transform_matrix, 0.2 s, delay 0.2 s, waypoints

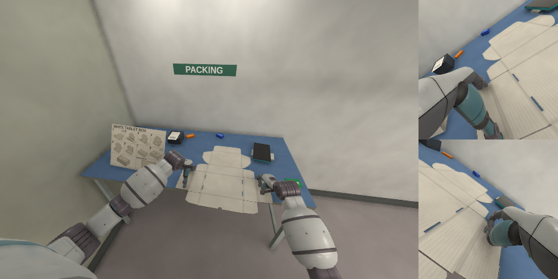R 724 -147 802, 12 3 -99, 97 21 13, 0, tips 45 96 117, 40 136 149, 7 50 80. L 666 329 828, -10 -2 -100, -99 -14 10, 119, tips 21 14 152, 30 -130 153, 6 -133 154. Base. Head 17 36. Camera 131 25 1551, 78 23 -58, 29 -96 0
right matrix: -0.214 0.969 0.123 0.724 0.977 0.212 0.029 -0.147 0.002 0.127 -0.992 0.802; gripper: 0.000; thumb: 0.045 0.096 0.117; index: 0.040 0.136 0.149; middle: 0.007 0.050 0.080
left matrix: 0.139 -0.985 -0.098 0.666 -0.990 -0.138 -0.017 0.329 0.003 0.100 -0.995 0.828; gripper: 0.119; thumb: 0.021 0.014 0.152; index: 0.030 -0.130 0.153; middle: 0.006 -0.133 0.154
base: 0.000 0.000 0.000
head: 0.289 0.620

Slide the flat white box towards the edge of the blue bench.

right matrix: -0.215 0.971 0.108 0.709 0.977 0.214 0.024 -0.149 0.000 0.110 -0.994 0.799; index: 0.039 0.129 0.152
left matrix: 0.136 -0.982 -0.132 0.652 -0.991 -0.133 -0.026 0.327 0.008 0.134 -0.991 0.823; gripper: 0.109; thumb: 0.021 0.013 0.152; index: 0.030 -0.130 0.154; middle: 0.006 -0.113 0.156
head: 0.282 0.622
